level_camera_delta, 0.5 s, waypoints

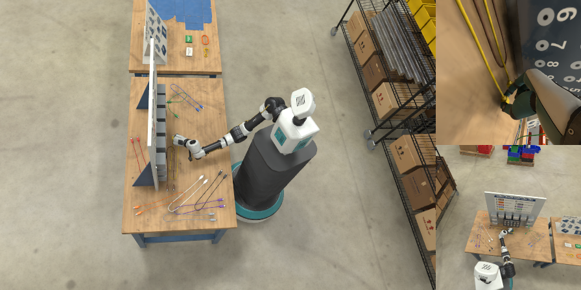R -43 1953 1031, 0 72 69, -100 0 0, 3, tips 15 33 124, 17 58 125, 6 44 71, -10 40 63, -21 40 56. Base. Camera 1968, 11 88 45, 99 -12 0

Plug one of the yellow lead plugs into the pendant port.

R500498499500500500498t502517494i502483493m500500494r500501494l500501496 B500500500
